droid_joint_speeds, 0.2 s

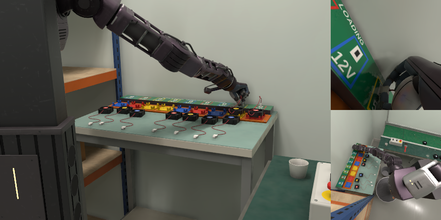R joints 22 49 -8 39 18 -24 7, 452 -656 26, -3 -47 -88, 90 -39 18, 3, tips 13 27 90, 15 48 93, 6 37 53, -9 36 47, -18 35 43. Torso joints 732. Base. Camera -962 -442 379, 97 7 -25, 6 -100 -3

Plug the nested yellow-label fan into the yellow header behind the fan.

[0.01, 0.00, -0.01, -0.01, 0.01, 0.01, -0.01, 1.00, 0.000, 0.000, 0.000, 0.000, 0.000, 0.000, 0.000, 0.000, 0.000, 0.000, 0.000, 0.000, 0.000, 0.000, 0.000, 0.000, 0.000, 0.000, 0.00]
